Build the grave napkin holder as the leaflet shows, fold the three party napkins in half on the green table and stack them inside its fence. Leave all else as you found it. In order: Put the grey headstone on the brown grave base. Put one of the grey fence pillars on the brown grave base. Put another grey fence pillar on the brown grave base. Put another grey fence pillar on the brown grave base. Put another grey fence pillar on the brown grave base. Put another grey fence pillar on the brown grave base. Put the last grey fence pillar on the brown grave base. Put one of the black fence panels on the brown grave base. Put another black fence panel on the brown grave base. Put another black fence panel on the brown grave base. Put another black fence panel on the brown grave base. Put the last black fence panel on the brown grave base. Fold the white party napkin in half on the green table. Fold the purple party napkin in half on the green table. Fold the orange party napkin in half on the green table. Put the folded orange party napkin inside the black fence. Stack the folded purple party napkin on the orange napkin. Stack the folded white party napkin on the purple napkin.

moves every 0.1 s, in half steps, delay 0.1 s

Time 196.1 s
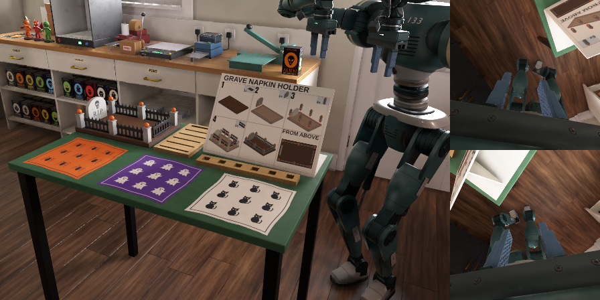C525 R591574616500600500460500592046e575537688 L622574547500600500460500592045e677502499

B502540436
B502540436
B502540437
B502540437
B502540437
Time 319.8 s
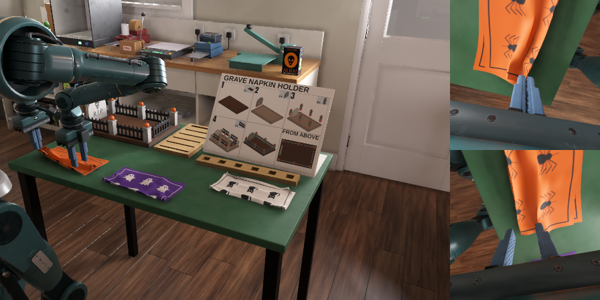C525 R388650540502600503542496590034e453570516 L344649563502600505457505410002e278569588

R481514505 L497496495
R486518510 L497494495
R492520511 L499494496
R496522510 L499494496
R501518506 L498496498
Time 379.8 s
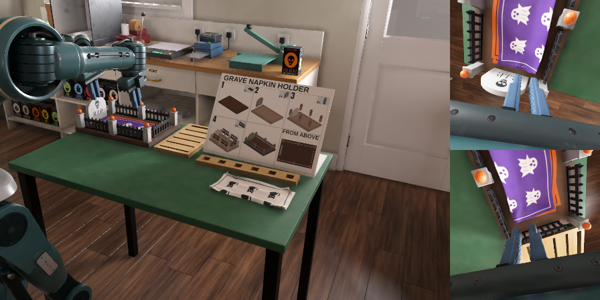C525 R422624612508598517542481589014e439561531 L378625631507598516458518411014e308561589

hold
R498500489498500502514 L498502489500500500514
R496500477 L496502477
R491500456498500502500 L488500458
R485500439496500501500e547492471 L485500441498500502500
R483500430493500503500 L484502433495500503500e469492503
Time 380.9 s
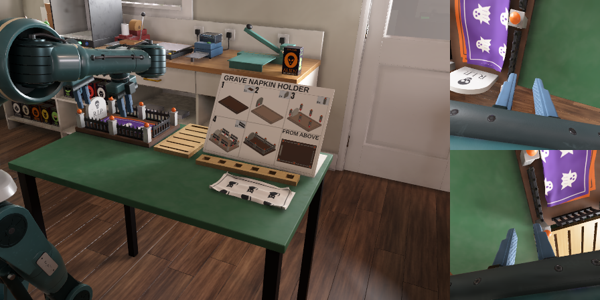C525 R417625587505599511543488590028e456561518 L373627606506599512457513411028e295561589

R493540442491500505500e520512475 L491542444493500503500
R494546446491500505500 L492548448493500503500
R496550447493500503500 L491552452493500505500
R496546451493500503500 L493548454493500503500
R496536463 L495536465494500501500
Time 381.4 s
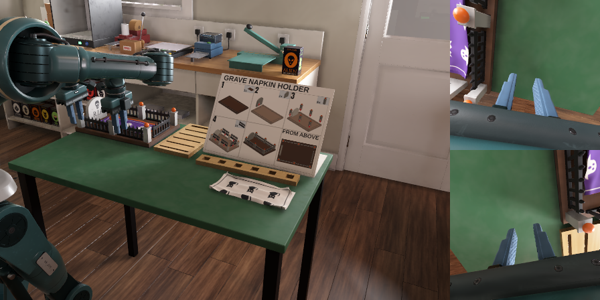C525 R415636572502600505543495590028e461567511 L370639592502600506457506410028e295568588

R497522477496500501500 L497522479496500501500
R500510490 L499510492
hold
hold
hold
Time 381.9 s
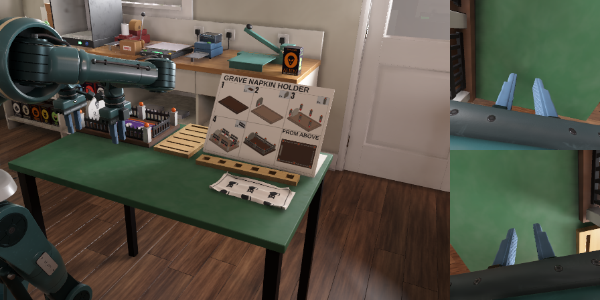C525 R415641567501600502543497590028e462568510 L370643588502600504457504410028e295570588

hold
B500498500
B500495500
B500493500
L500500498 B499491500
B499489500
B499486500
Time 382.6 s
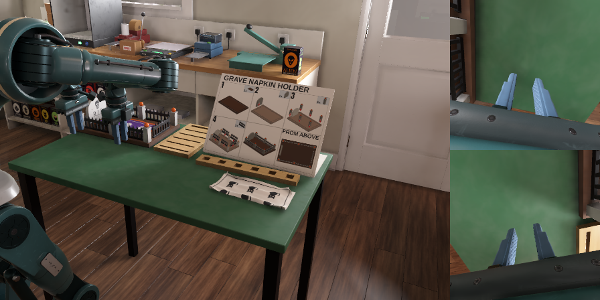C525 R418641566501600502543497590028e465568508 L372643586502600504457504410028e299570586

B500484500
B500482500
B499480500
B499478500
B499476500
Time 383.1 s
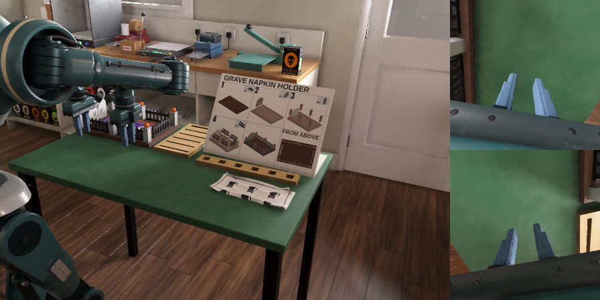C525 R426641561501600502543497590028e474568504 L381643582502600504457504410028e308570581

B499475500
B499473500
B499471500
B499469500
B498468500
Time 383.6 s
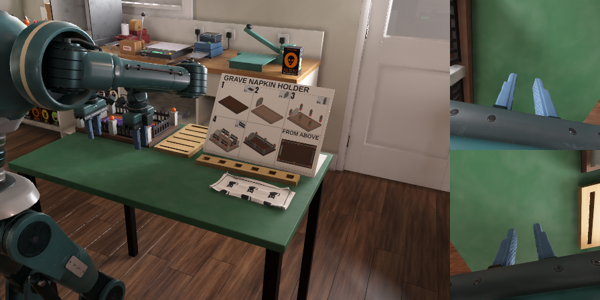C525 R439641555501600502543497590028e487568497 L394643575502600504457504410028e321570574

B498467500
B498465499
B499464499
B499463500
B499462500
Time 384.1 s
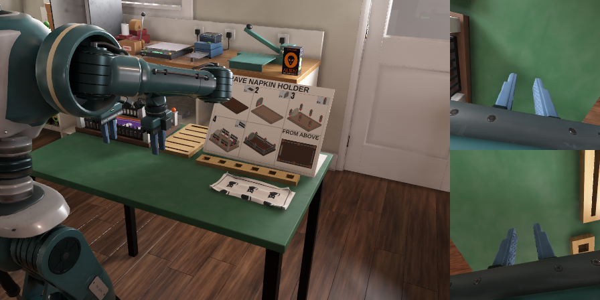C525 R456641546501600502543497590028e504568488 L411643566502600504457504410028e338570565

B498461500
B498460500
B498460500
B499460500
B499460500
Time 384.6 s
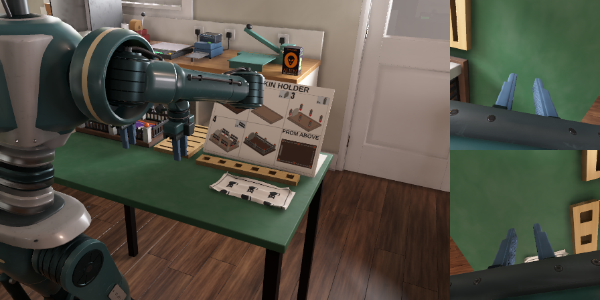C525 R475641536501600502543497590028e523568478 L430643556502600504457504410028e357570555

B498459500
B498459500
B498460500
B498460500
B498460500
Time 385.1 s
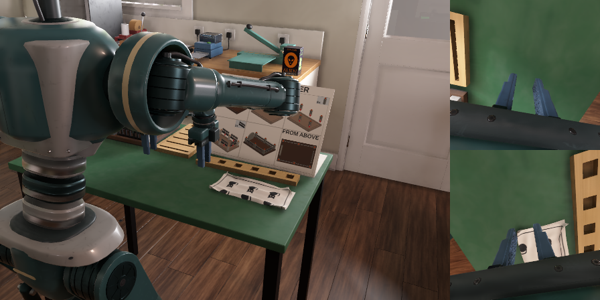C525 R494641526501600502543497590028e543568467 L449643546502600504457504410028e377570545

B499461500
B499461500
B499462500
B498463500
B498465499
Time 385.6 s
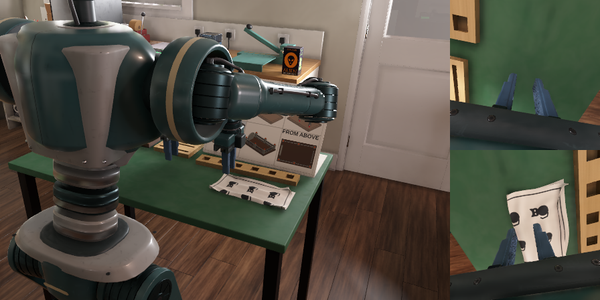C525 R513641516501600502543497590028e561568458 L468643536502600504457504410028e395570535

B498465499
B499466500
B499468500
B499469500
B499471500
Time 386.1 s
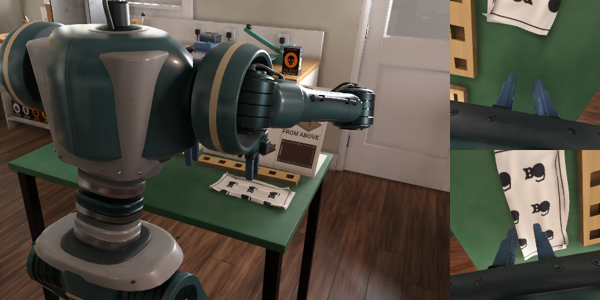C525 R529641507501600502543497590028e577568449 L484643528502600504457504410028e411570527

B499473500
B499475500
B499476500
B499478500
B499480500
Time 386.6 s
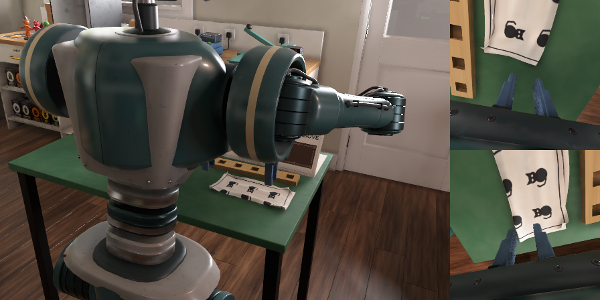C525 R542641501501600502543497590028e589568443 L497643521502600504457504410028e423570521

B499482500
B499484500
B500487500
B500489500
B500491500
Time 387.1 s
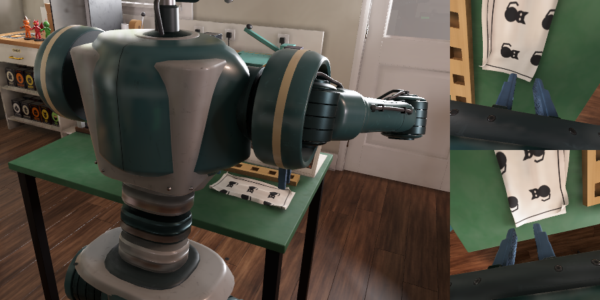C525 R550641497501600502543497590028e597568439 L504643517502600504457504410028e431570517

B499493500
B499496500
B500498500
hold
hold
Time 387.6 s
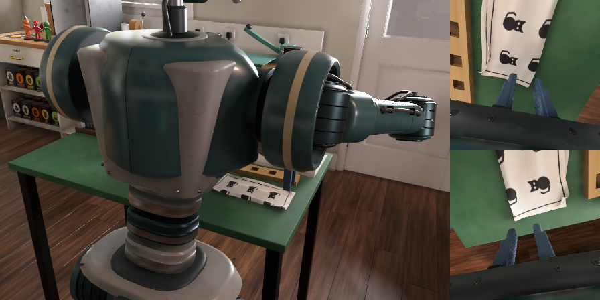C525 R552641495501600502543497590028e598568438 L507643516502600504457504410028e433570516

hold
R499502504500504500486
R498504510500510500500
R496508515500520500500
R494512523500528500500
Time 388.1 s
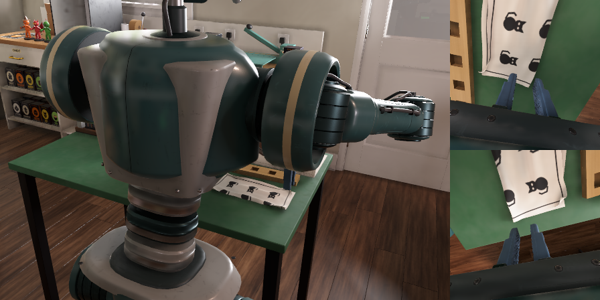C525 R552641497501600502548497588014e597569439 L507643516502600504457504410028e432570516

R494514527500532500500
R494514527500532500500
R494514525500532500500
R494514527500532500500
R494514527500532498500
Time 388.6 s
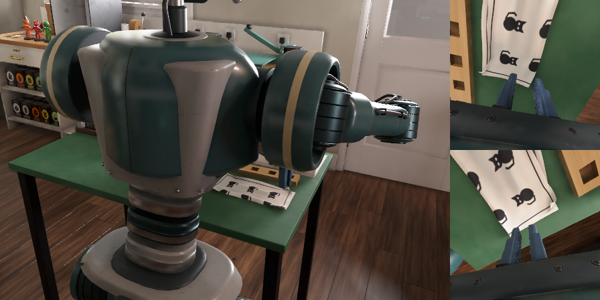C525 R550645504501600501572498570014e591573444 L507643516502600504457504410028e433570516

R494514527500532498500
R494514525502532500500
R496514526502532500500
R496514524500530500500
R497518520500524500500
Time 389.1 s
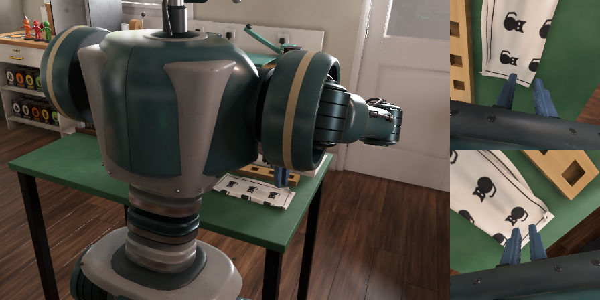C525 R548649511502600501589498545014e585576449 L507643516502600504457504410028e433570516

R500526512500514500500e484506510
R503530509
R503524507
R502518502
R502512500
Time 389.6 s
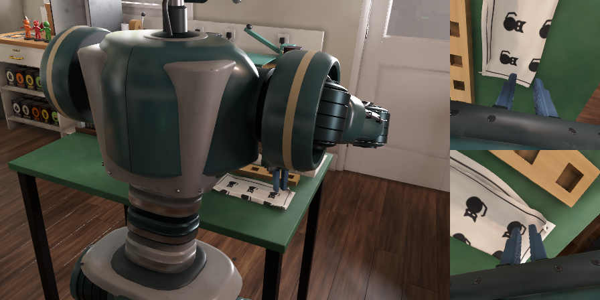C525 R548655514502600500593498537014e581578450 L507643516502600504457504410028e433570516

R502512500
R500510500
R500508500
hold
hold
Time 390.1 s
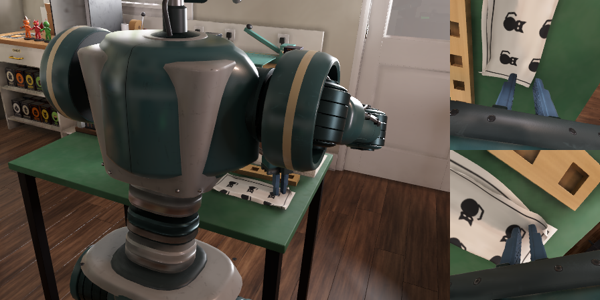C525 R549657514502600501593498537014e581579450 L507643516502600504457504410028e433570516

R500504500
hold
R500504500500500500505
R502504500
R504504501500500498510
R506506501
R506506501500500500505
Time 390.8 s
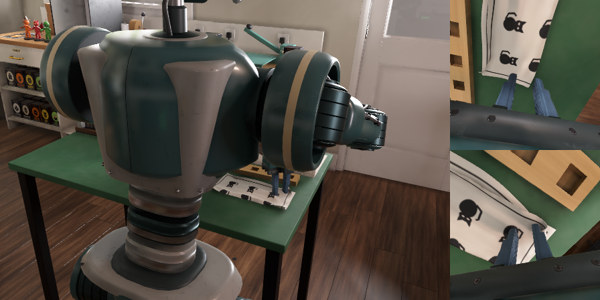C525 R549657514503600501593497537024e581579450 L507643516502600504457504410028e433570516

R508506501
R506506501500500500505
R508506501500500500500
R506506501500500500505
R508504501
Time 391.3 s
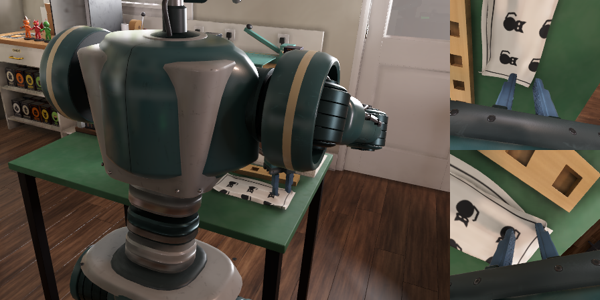C525 R551657515502600501593498537039e581579450 L507643516502600504457504410028e433570516

R506504501500500500505
R508504501
R506504501500500500505
R508504501
R506504501498500500505
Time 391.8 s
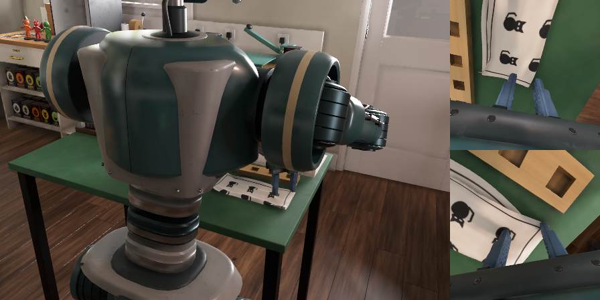C525 R552657515501600501593499537049e582579450 L507643516502600504457504410028e432570516

R508504501
R504504501500500498500
R506504501
hold
hold
hold
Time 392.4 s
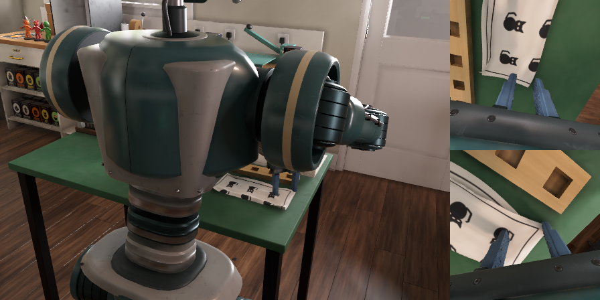C525 R553657516501600501593499537055e581579450 L507643516502600504457504410028e432570516

R504498501 L500502500
R502492500500500498490 L500504500
R499480496500498500490 L498508500
R495470491500496500490 L496512497
R494478485500486500485 L496514497
R493492481500474500500 L496514497
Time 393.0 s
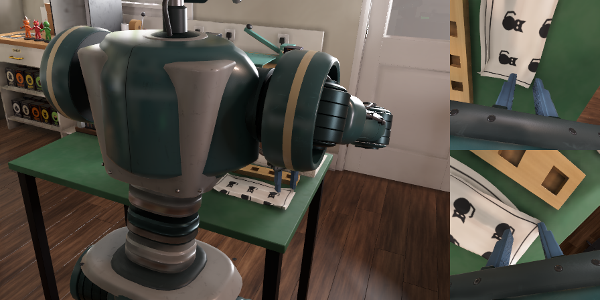C525 R552653514502600501592498540038e584577449 L506645515502600504457504410028e432571516

R492500474498470500500 L496512497
R488500472500470500500 L496512497
R489500470500468500500 L496514497
R489500470500468500500e516490490 L496514497
R489500470500470500500 L496512497
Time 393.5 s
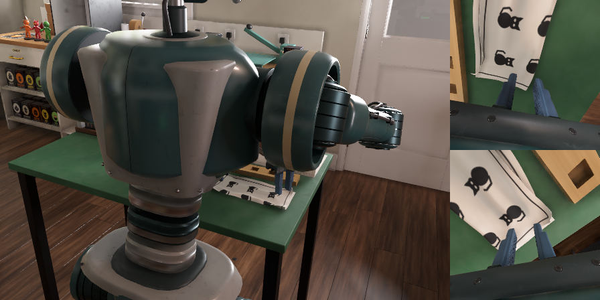C525 R550652507502600501577498564029e589576445 L505649515502600504457504410028e432573515

R489500470500470500500 L496512499
R489502470498468500500 L496512499
R488500472500468500500 L498512498
R489500470500470500500 L496514497
R491500470500472500500 L496514497
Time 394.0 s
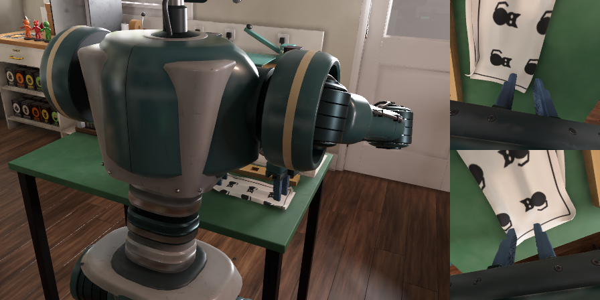C525 R547652499502600502555497583029e592575442 L504652514502600504457504410028e431574515

R491500478500478500500 L496510497
R494500487500486500500
L500502500
hold
hold
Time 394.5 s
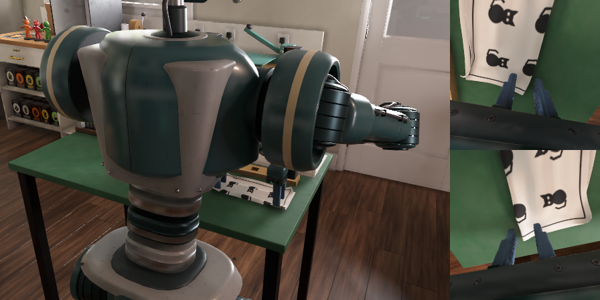C525 R545653495502600503543497590029e594575441 L504654514502600504457504410028e431575514

hold
R500502500 L500502498
R500506500 L500506498498498500500
R500512500 L498514498
R498516500 L498518498
R498514500498498502500 L498516498500500502500
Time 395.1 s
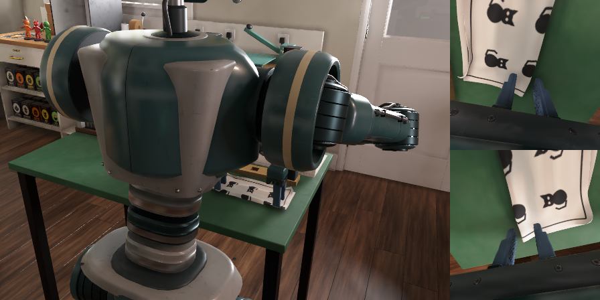C525 R545654495501600502543497590029e593576441 L504656513502600503458503409028e431576514

R500510500 L498512498
R502508502500500500500 L500510500
R500510500 L500510500
R500510500 L500508500
R500508500 L500508500
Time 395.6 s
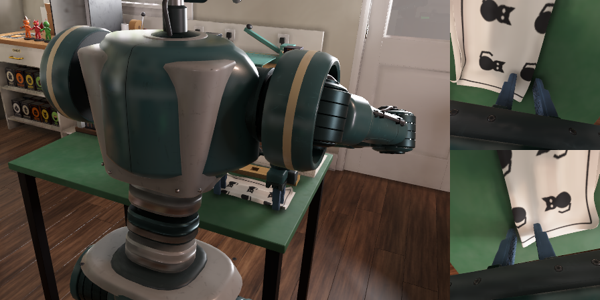C525 R545657495501600502542498591029e592577441 L503659513501600502458503409028e432578514

hold
hold
hold
R500504500500500500495 L500504500500500500495
hold
L500504502
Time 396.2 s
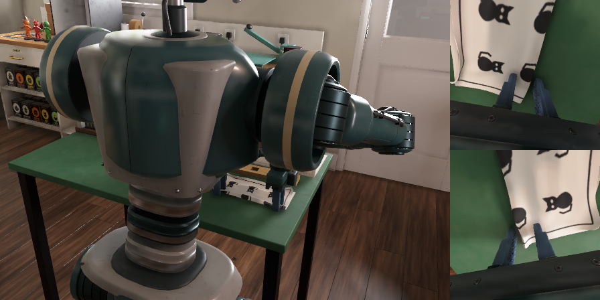C525 R545657495501600502542497591025e592577441 L504659513501600503458503409028e432578513

hold
R500504498500500502496 L500504500500500500496
hold
R498504498498500500496 L498504500500500500495
R500504498
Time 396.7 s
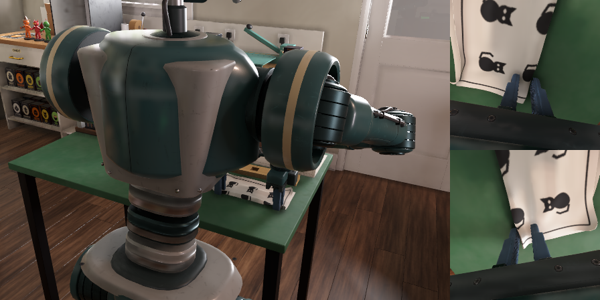C525 R545657495501600503542497591017e592577441 L504659513502600503458504409016e432578513

R500504500498500502497 L500504502498500500497
hold
R502504500 L501504504
R502504502500500500500
L499504504
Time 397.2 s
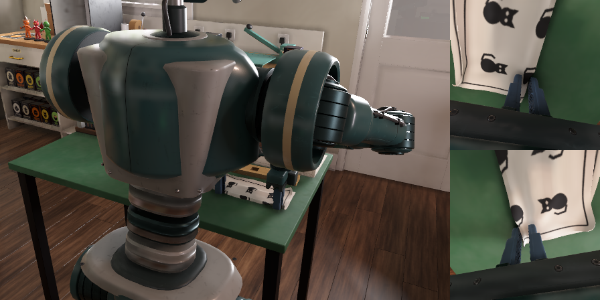C525 R545657496501600502542498591014e592577441 L504659513502600502458503410013e432578513

hold
hold
R502506502500500500496 L501504506500498500497
R503506505500500500494 L501506506502498500495
R503506505 L501506506
R505506505 L501506506500500502500
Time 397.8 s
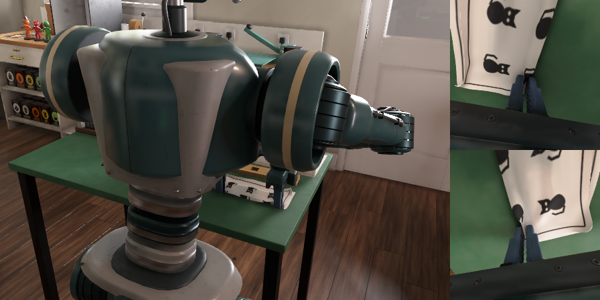C525 R545657496501600502542498591006e592577442 L504659514502600503458503409007e432578513

R505506505 L503506509
R505506505 L503506509500500500500
hold
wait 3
R504504503 L499504504
R504502503 L499502504
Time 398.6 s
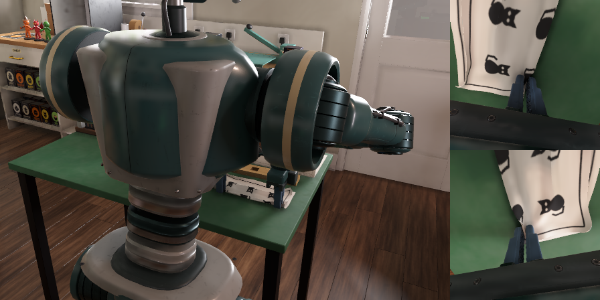C525 R546657496501600502542498591006e592577442 L504659514501600502458503409007e433578513

R504500503 L499500504
R504496503 L499496504
R502494502500500500495 L499494504502500500495
R500490502 L502490500
R500486500 L500488498
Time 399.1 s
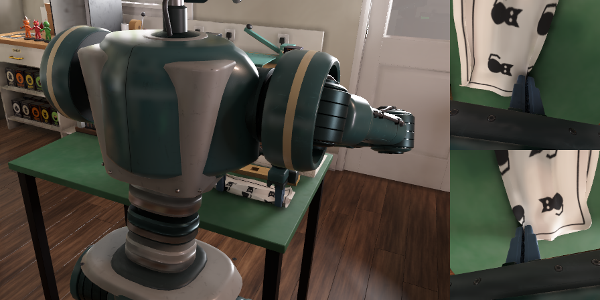C525 R546657497501600502542498591002e592577442 L504658515501600503458503409002e433577514

R500484500 L500484500
R500480500 L500480500
R500478500 L500478500
R500486500 L500486500
hold
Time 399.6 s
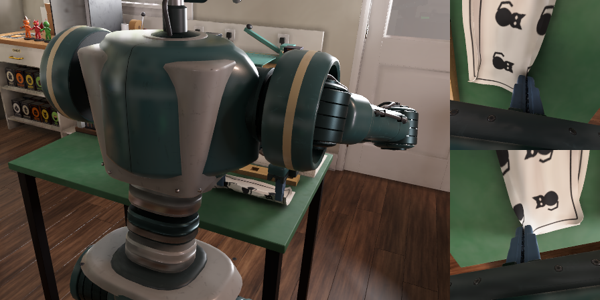C525 R546651497501600502542498591002e593575442 L504653515501600503458503409002e432575514

hold
R500494500 L500494500
R500486500e504486503 L500486500
R500474500 L500474502e499482506
R500464500500502498500 L500464500e497476508
R500458500 L500458500
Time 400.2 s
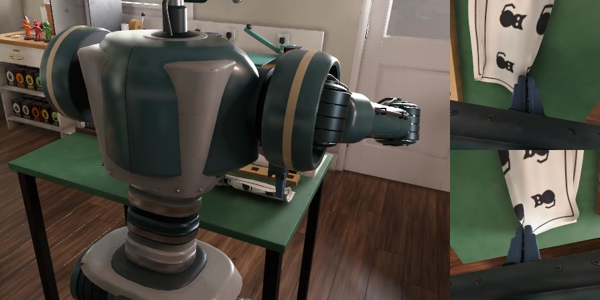C525 R546647497501600502542498591002e594571442 L504649515501600503458503409002e431572515

R500458502502500500500 L500458500
R500458502502500500500 L502458500
R500458500 L500458500500500500500
R500458500 L500456500
R500458500500500498500 L500458502502500498500
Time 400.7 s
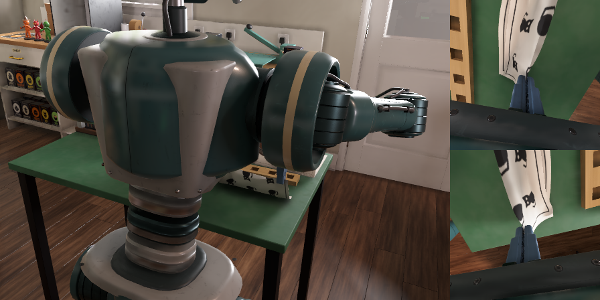C525 R546636497502600503543496590002e596566442 L504637515502600503458504409002e429567517

R500458500502500498500 L502460500
R500458502 L502458500
R500460502502500500500 L500458500
R502460502502500498500 L500458502502500498500
R502458502504500499500e504470501 L502458502504500499500
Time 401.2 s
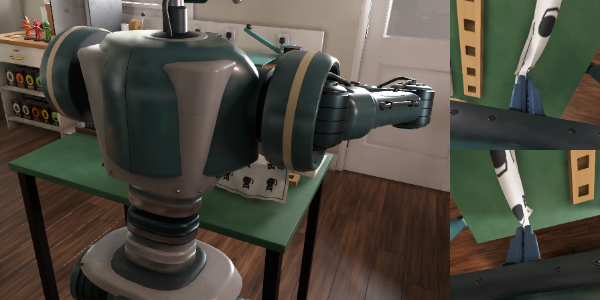C525 R546624497503600505543494590002e598561441 L505626515502600505458505409002e428562517

R500458502504500499500e507472497 L502458502504500499500
R502458502504500499500 L502458500504500499500
R500458502502500498500 L500458502504500499500
R500458502503500496500 L500458502504500499500
R500460502505500497500 L502460502502500498500e498478502
